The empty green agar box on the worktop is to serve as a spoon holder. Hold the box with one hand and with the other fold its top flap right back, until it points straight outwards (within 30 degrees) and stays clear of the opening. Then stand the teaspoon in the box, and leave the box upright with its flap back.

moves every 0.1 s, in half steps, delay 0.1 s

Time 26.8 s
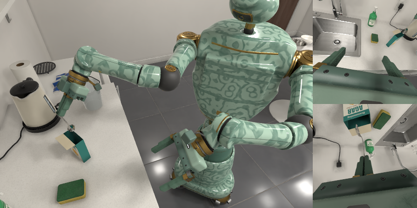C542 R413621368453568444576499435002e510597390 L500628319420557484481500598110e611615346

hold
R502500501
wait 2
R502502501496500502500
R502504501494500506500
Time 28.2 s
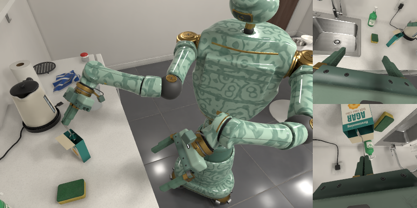C542 R413634368450562440577500436002e512608390 L500628319420557484481500598110e611615346

R500564500e504534505
R501560503e504532505
R501548503e504528505
R502534501
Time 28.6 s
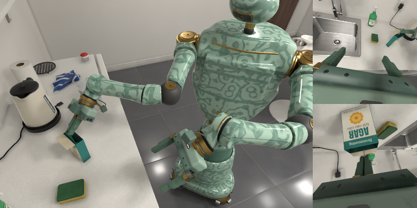C542 R413648368450562440577500436002e513616391 L500628319420557484481500598110e611615346

R502524501
R502520501
hold
hold
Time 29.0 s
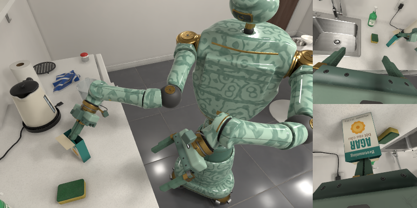C542 R413655368450562440577500436002e513620392 L500628319420557484481500598110e611615346

R501498503
hold
R502498501499500502524
hold
R500500500500500500500
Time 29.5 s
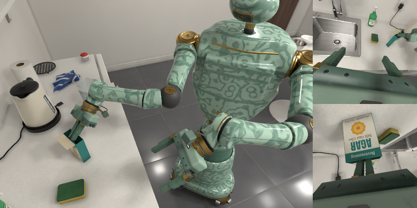C542 R413655368450562439577500436021e513620392 L500628319420557484481500598110e611615346

hold
R501498503
R506490506
R511478512
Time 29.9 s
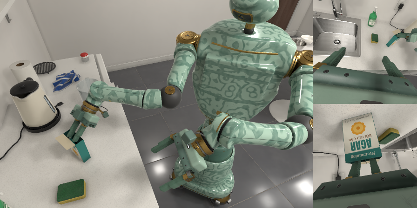C542 R413655368450562439577500436026e513620392 L500628319420557484481500598110e611615346

R521462523
R529444533500500500540
R531430537500500500540
R529420536500500500540
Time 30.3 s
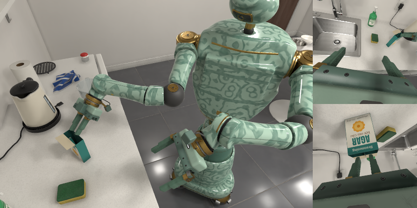C542 R417647373450561439577500436033e516615390 L500628319420557484481500598110e611615346

R527420532500500500540
R523430527501500498538e510444492
R516450520
R510468511
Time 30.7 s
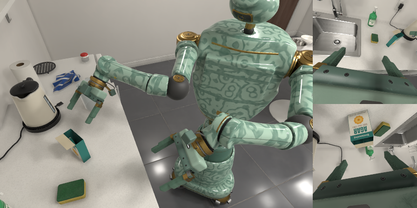C542 R423631380449562440577500436110e519604388 L500628319420557484481500598110e611615346

R504484505
R501494503
hold
hold
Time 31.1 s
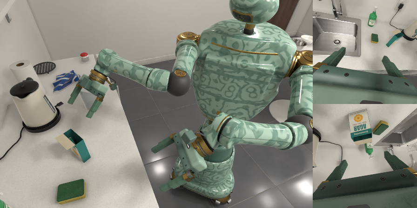C542 R424627381450562440577500436110e519601388 L500628319420557484481500598110e611615346

hold
hold
hold
hold
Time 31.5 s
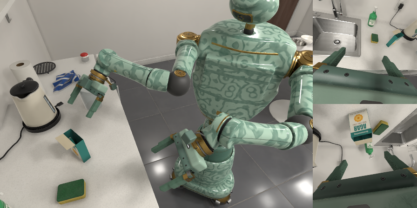C542 R424627381450562440577500436110e519601388 L500628319420557484481500598110e611615346

hold
hold
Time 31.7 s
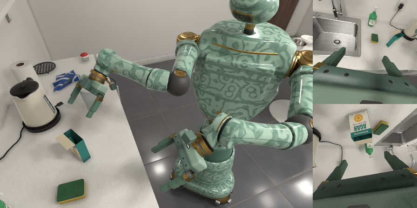C542 R424627381450562440577500436110e519601388 L500628319420557484481500598110e611615346

hold
hold
hold
hold
hold
R502498501
done
